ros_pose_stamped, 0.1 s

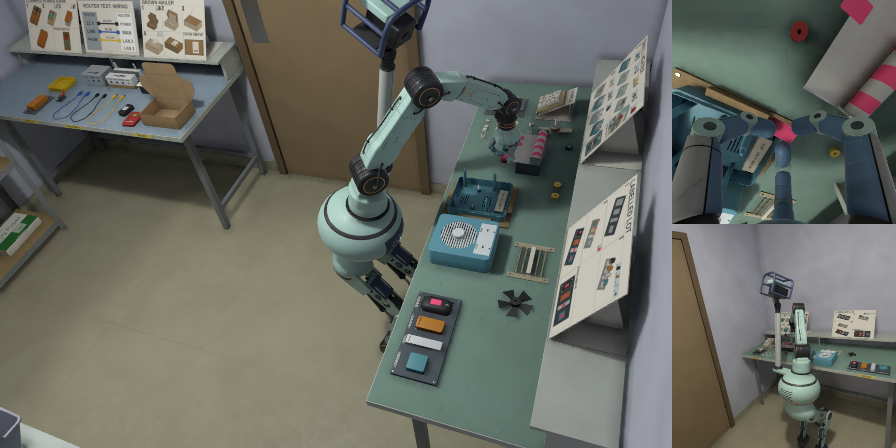R 333 371 120, 2 6 -100, 99 13 2, 21, tips 0 -18 131, 17 8 132, -17 8 132. Base. Camera 849 -1249 1569, -47 53 -71, 85 50 -18
pose: {position: {x: 0.3331, y: 0.3714, z: 0.1201}, orientation: {x: -0.661, y: -0.750, z: -0.027, w: 0.013}}
gripper: {position: 0.0212}
thumb: {thumb_x: 0.0000, thumb_y: -0.0185, thumb_z: 0.1313}
index: {index_x: 0.0168, index_y: 0.0079, index_z: 0.1324}
middle: {middle_x: -0.0167, middle_y: 0.0083, middle_z: 0.1318}
base: {forward: 0.0000, left: 0.0000, turn_left: 0.000}

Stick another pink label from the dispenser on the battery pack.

pose: {position: {x: 0.3333, y: 0.3088, z: 0.1281}, orientation: {x: -0.660, y: -0.750, z: -0.055, w: 0.000}}
gripper: {position: 0.0063}
thumb: {thumb_x: 0.0000, thumb_y: -0.0188, thumb_z: 0.1314}
index: {index_x: 0.0128, index_y: 0.0073, index_z: 0.1307}
middle: {middle_x: -0.0130, middle_y: 0.0076, middle_z: 0.1301}
base: {forward: -0.0002, left: 0.0001, turn_left: 0.000}
